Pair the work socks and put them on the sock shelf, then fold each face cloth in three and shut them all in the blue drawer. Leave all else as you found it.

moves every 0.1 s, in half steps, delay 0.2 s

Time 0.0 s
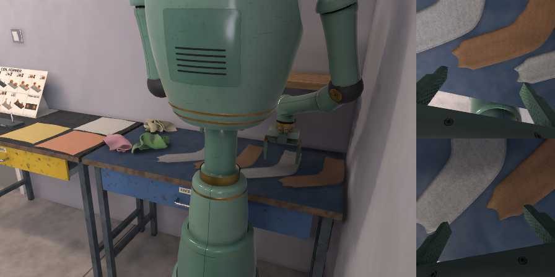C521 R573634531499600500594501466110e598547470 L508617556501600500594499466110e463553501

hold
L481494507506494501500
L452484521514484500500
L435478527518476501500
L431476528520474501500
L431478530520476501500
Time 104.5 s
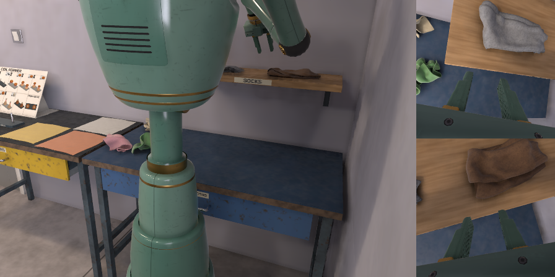C521 R557535576534589530589480459039e566519500 L479537601537588530588478458038e389486569

hold
hold
hold
L500498498
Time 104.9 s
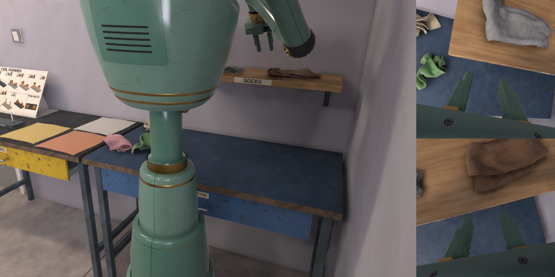C521 R556533571530590532591484461039e569520497 L478535595531590532590483460038e390484570

R501500496 L501498496
hold
hold
L500498500
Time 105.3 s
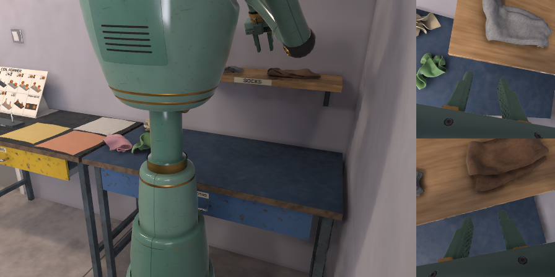C521 R556534571530590532591484461039e569519497 L478535595531590531590483460038e390484570

hold
hold
R491510480501496506500e517500482 L482510481501488506500
R479524465501492510500e529502464 L462518466503476510500
R476528458501490510500e522510457 L455520461503474510500
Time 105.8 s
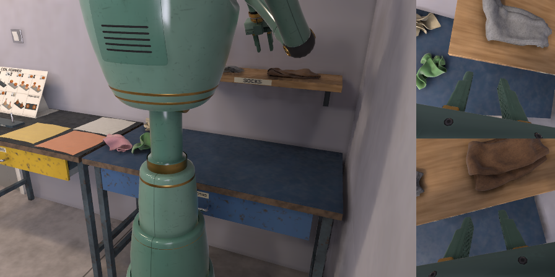C521 R556534571530590532591484461039e569520497 L478535595531590531590483460038e390484570

R474528458501490510500 L455518461501472510500
R475530460500490512500 L455520461501472510500
R477530460500490512500 L457520461502472512500
R478528458500490512500 L459522462502472512500
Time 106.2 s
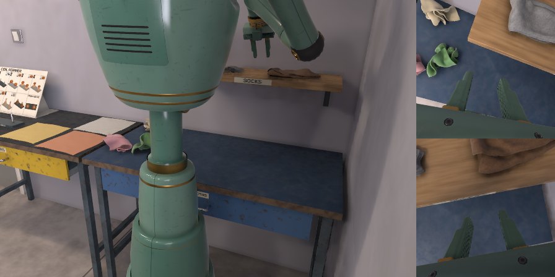C521 R551539562520592534594491467039e573522488 L469539587517591537597491478038e388484569

R476530458501490510500 L459526462501472510500
R479542465499492506500 L453540463501472508500
R480554471495492503500 L448554466501470504500
R482558473494492501500 L448562468500468500500
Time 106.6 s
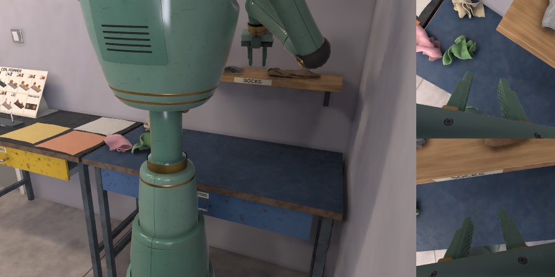C521 R546545555511593536596499473039e574525477 L461543580504591541600498496038e388485569

R481560475494492501500e477522462 L450562471500468500500
R482562473494492501500e475524462 L450562469500468502500
R482560471496494501500 L450562467500468502500
R484554473496494501500 L456558467500472500500
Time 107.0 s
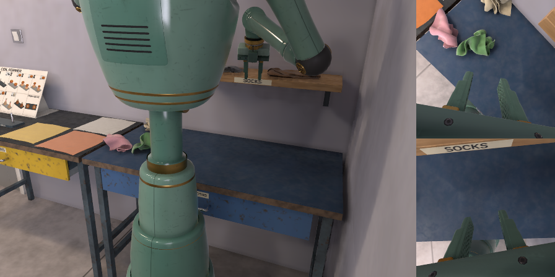C521 R541559548506594533598501480039e571529469 L448557572491591540597500523038e385491566

R483550477496494499500 L460554468500474500500e471564449
R485550478496494499500 L458554470502472500500e456594413
R484554471496492501500 L448558468502470500500e454590398
R482558469496492501500 L444562468502470500500e461570404
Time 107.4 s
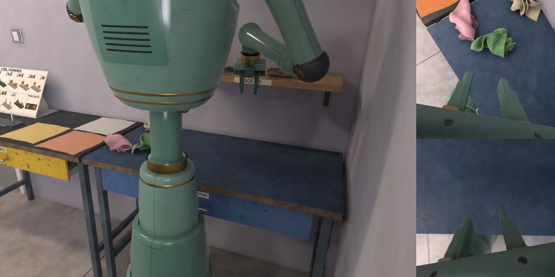C521 R538572542504595529599500485039e569532463 L439570565482591537590500544038e381501558

R480558471496492501500 L446562468502470500500e469554409
R487542480496494501500 L461546476502478500500e481534435
R495518493 L483520490502490500500
L498502498500498500500
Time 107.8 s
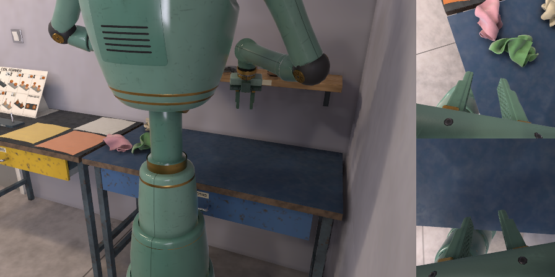C521 R534584536502596526600501491039e568533458 L428584558473591532577500564038e372518537

hold
hold
L500500500
hold
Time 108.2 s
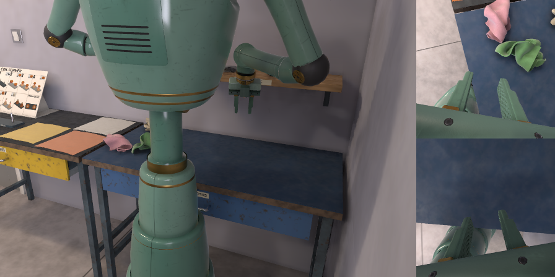C521 R533587535501597525600501492039e567533457 L425586556472591531574500567038e371519534

hold
R500500502
hold
hold
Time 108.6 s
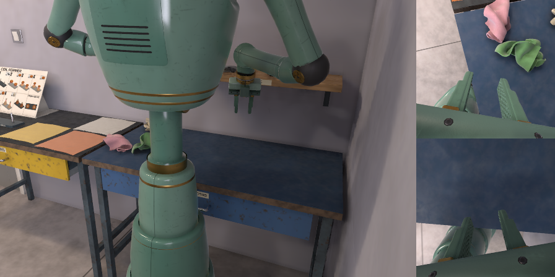C521 R533587535501597525600501492039e567533457 L425587556472591531574500567038e371519534

hold
B498501499
B493504499
R498498498 B486507500
B478510500
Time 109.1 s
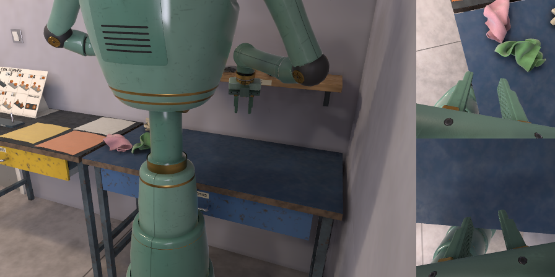C521 R533587535501597525600501492039e567533457 L425587556472591531574500567038e371519534

B472513499
B467516499
B462518500
B459520499
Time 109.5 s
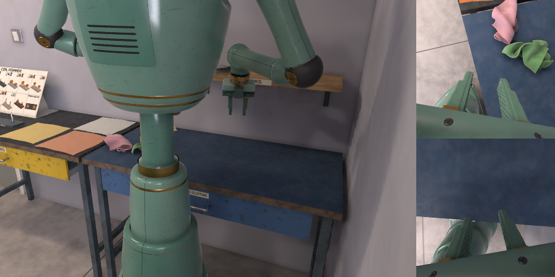C521 R526587528501597525600501492039e560533450 L418587549472591531574500567038e364519527

B457521499
B456521499
B456521499
B458520499
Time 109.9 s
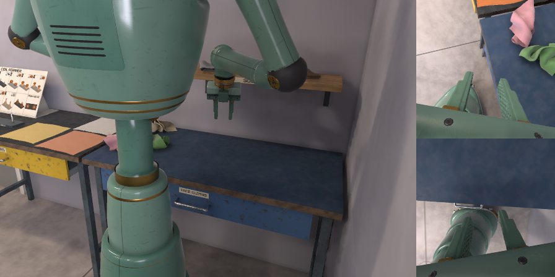C521 R512587514501597525600501492039e546533436 L404587535472591531575500567038e350519513

B461519499
B465517500
B471514500
B477511499
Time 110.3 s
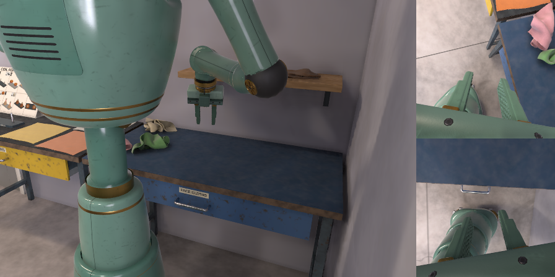C521 R497587499501597525600501491039e531533421 L390586521472591532575500566038e336519499

B483508499
B490505500
hold
hold
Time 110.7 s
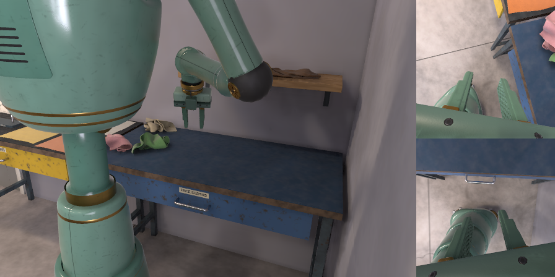C521 R489586490502597525600501491039e523533412 L381586512472591532575500566038e327519491

hold
hold
hold
hold
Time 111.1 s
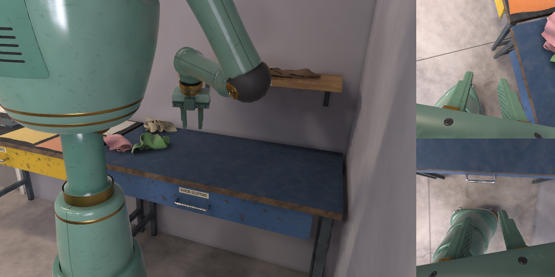C521 R488587490501597525600501491039e522533412 L381587512472591531575500566038e326519490

B502501501
B505502502
B509504503
B512505504
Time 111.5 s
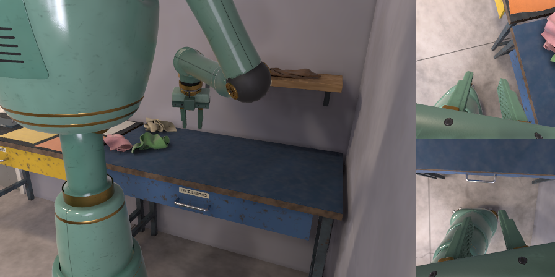C521 R488587490501597525600501491039e522533412 L381586512472591532575500566038e326519491

B516507505
B520509507
B523510508
B526511509
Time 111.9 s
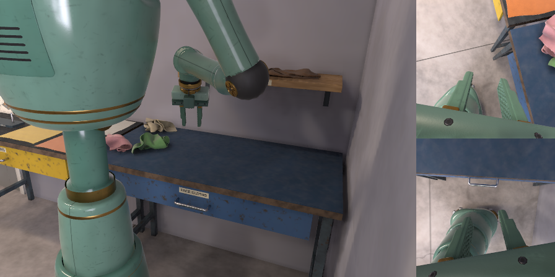C521 R487587497501597525600501493039e522533419 L379586517472591531574500567038e325519495

B528512510
B530513511
B532514511
B533515511
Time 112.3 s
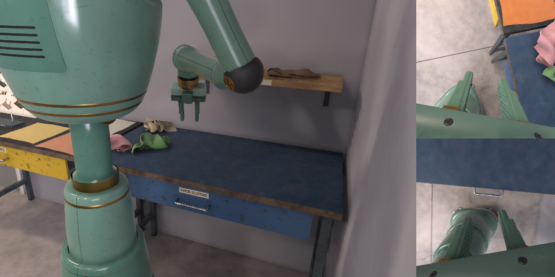C521 R484587511500597525600501495039e521533434 L376586528471591530572500569038e323519505

B533515512
B533514512
B533514511
B532514511
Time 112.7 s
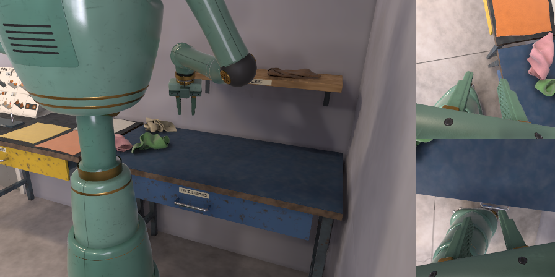C521 R480587529499597525600501499039e519533453 L371587542470591529570500572038e319519517

B530514511
B528513510
B526511509
B524510508
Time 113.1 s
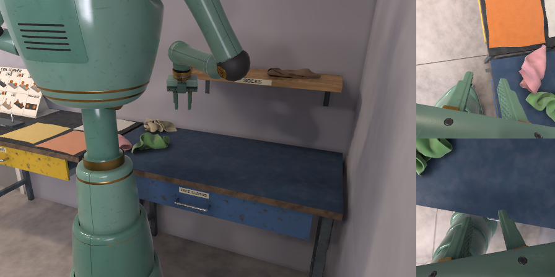C521 R475587546498597525600501502039e517533472 L366587556469591528567500574038e315519528

B521509507
B517507506
B513506505
B509504503
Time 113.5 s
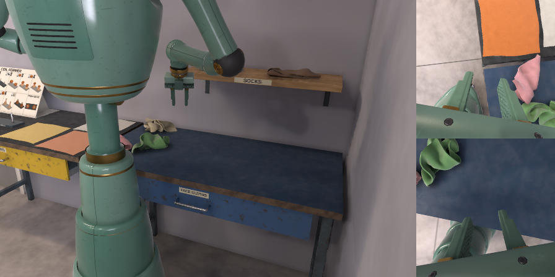C521 R472587557498597525600501505039e515533486 L363587565468591527565500576038e311519537

B505502502
hold
hold
hold
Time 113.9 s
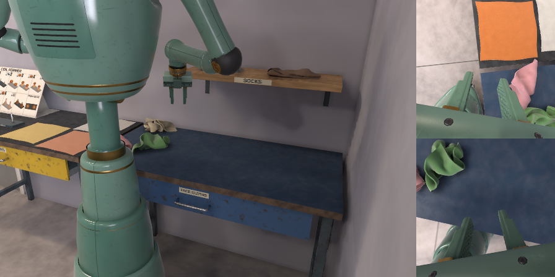C521 R470587564498597525600501506039e515533491 L360587570468591527564500577038e310519540

hold
hold
R497504504500496500540 L509502509498514500540e503504496
R495506507500492500540 L518506517498530502540e507506497
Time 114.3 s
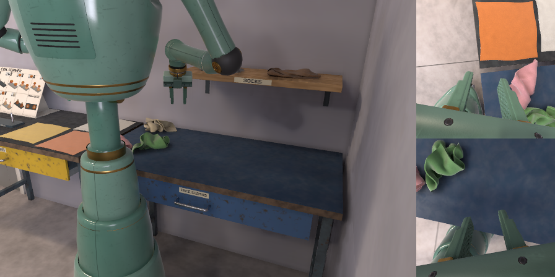C521 R470587564498597525600501506039e515533492 L361586570468591527564500577038e310519540

R493506509500492500540 L519510519498534502540e505502505
R492506511500492500540 L519510521498534502533
R492508511500492500531 L519506521498534500500
R493508509500490500500 L521506521496534499500
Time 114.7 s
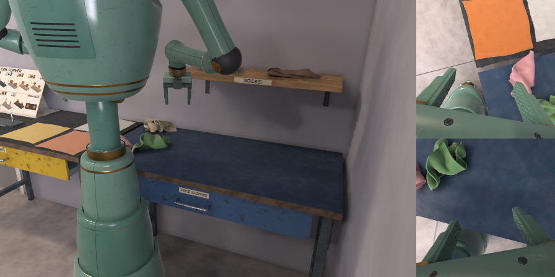C521 R469588565497597525599501510079e514533493 L363588573472591531577502564086e311520540

R493506509500490500500 L521508521498534502500
R492506511500492500500 L521508519498534502500
R492506511500492500500 L521508519498532500500
R493506509500492500500 L519508519496532499500
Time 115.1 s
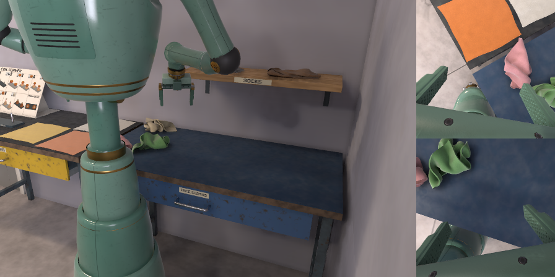C521 R467590567495597525598501518110e513533496 L368590578480591535591504542110e312519544

R493508509502492500500 L521508519496534499500
R495508509502490500500 L519508519498534502500
R495508509500490500500 L522506517498534502500
R493508509500492500500 L522506517498534500500e503486523
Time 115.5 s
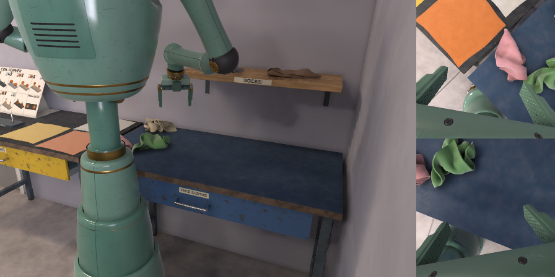C521 R466591570493597525597501524110e513533498 L372592582489592537598505517110e312517547

R493508509500492500500 L519506519498532500500
R493506509500492500500 L519506519496532501500
R495506509500492500500 L522508517496534501500
R495508509500492500500 L522506517498534500500
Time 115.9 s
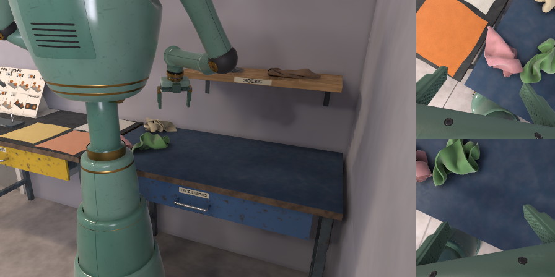C521 R464593572492597524595500530110e512533500 L377593587497593538599506491110e313515552

R493508509500490500500 L519506519498534500500
R493508509500490500500 L519508519496532501500
R493506509500492500500 L522508517496532501500
R495506509500492500500 L522506517498534500500
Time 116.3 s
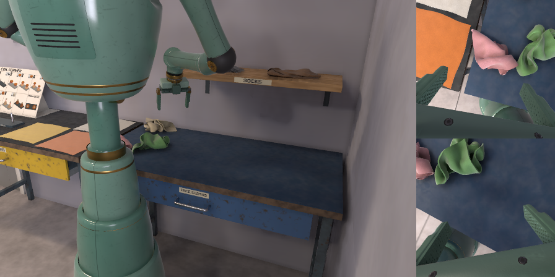C521 R463595574490597523593500537110e511533503 L381595591506593535594507465110e315513555

R495506507500492500500 L520506517498534500500
R493506507500492500500 L520506517498534502500
R493506509500490500500 L520506517496534501500
R493508509500490500500 L520508517496532499500e517486525
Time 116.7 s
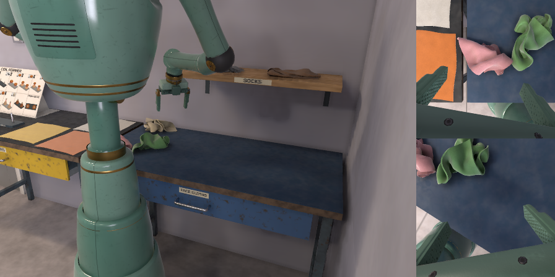C521 R461597576489597522590500543110e510533505 L386597596514594530582506443110e318512559

R493508509500492500500 L518508517498532500500
R493508509500492500500 L518508515498534502500
R493506509502492500500 L520508515498534502500
R495506507502492500500 L518508515498534502500
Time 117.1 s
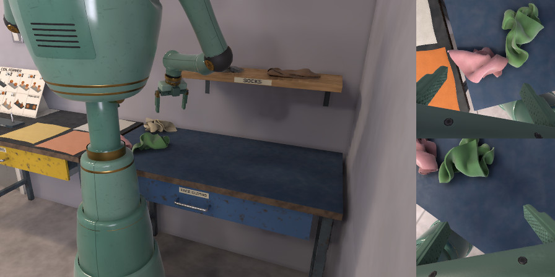C521 R460598578488597522587500548110e508533508 L390599599520595524567505426110e322509564

R495506509500492500500 L518506515496534501500
R495508509500492500500 L518508515496534501500
R493508509500490500500 L518508517498534502500
R491508509500490500500 L518508517498534502500
